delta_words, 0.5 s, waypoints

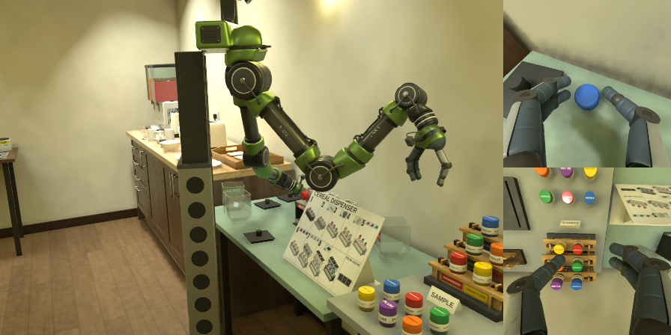R 488 333 1273, 0 100 1, -51 -1 86, 65, tips 0 -41 145, 12 40 146, -12 40 146. L 270 716 2421, 46 59 67, 73 17 -66, 46, tips 0 32 146, 12 -32 147, -12 -32 147. Base. Camera 1494, -1 22 98, 100 4 0

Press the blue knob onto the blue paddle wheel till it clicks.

R right 0 tipaway 0 open 1t500500500i500500500m500500500 L down 13 tipaway 0 close 46t500469489i500526493m500526493 B500500500
